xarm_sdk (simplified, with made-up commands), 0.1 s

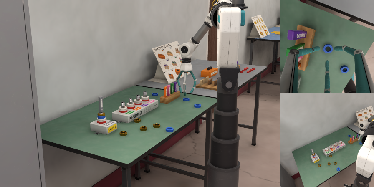R 208 -634 57, 0 1 -100, -80 61 1, 61, tips 0 -37 200, 31 18 199, -32 19 200. Base. Camera 182 1844 795, 13 -95 -29, -99 -13 -2
arm.set_servo_cartesian([208.4, -634.0, 57.0, 179.7, 0.4, -127.2])
arm.set_gripper_position(294)
arm.move_thumb(0.0, -37.0, 199.8)
arm.move_index(31.4, 18.0, 199.3)
arm.move_middle(-31.8, 18.5, 199.5)
base.move(0.0, 0.0, 0.0)

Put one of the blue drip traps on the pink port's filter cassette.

arm.set_servo_cartesian([204.3, -636.8, 34.9, 180.1, 0.0, -127.8])
arm.set_gripper_position(293)
arm.move_index(31.5, 17.9, 199.3)
arm.move_middle(-31.9, 18.6, 199.5)
base.move(0.1, -0.1, 0.0)
